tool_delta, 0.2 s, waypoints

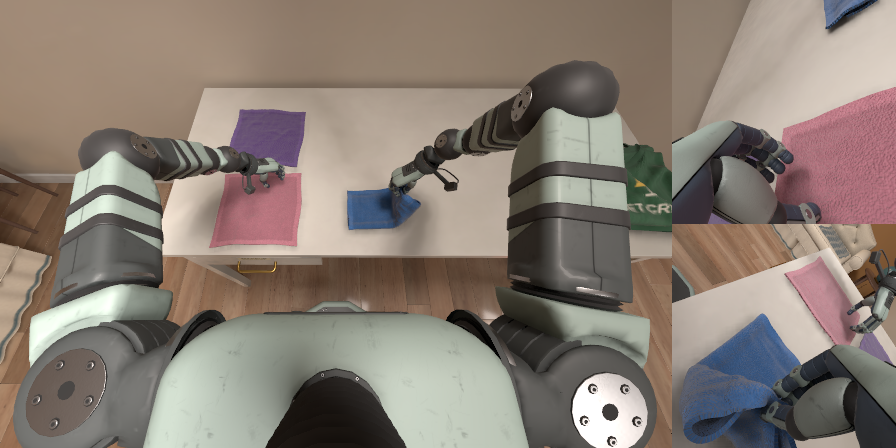R 198 630 382, 14 99 0, -99 14 -4, 1, tips 13 33 104, 18 47 106, 4 46 105, -10 39 103. L -211 697 469, -1 100 -1, -77 -1 -64, 41, tips 13 -13 104, 18 -66 105, 3 -66 105, -10 -66 102. Base. Head 0 66. Camera 1546, 0 91 40, 100 0 0

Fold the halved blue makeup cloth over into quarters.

R501525493504500499499t504532482i498478490m501491496r500501500 L500500500t500499500i500500500m500500500r500500500 B500500500
